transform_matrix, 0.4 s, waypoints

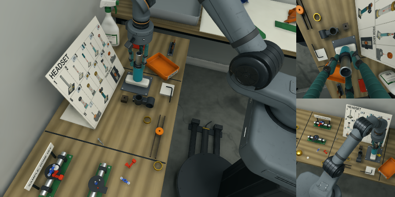R 614 -134 151, 0 -1 -100, 76 65 0, 45. Base. Camera 341 475 792, 19 -56 -81, -90 -42 8
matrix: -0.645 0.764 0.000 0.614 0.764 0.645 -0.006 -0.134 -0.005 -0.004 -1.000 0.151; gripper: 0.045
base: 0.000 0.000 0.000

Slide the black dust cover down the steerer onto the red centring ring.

matrix: -0.645 0.764 0.000 0.614 0.764 0.645 -0.005 -0.134 -0.004 -0.004 -1.000 0.149; gripper: 0.057
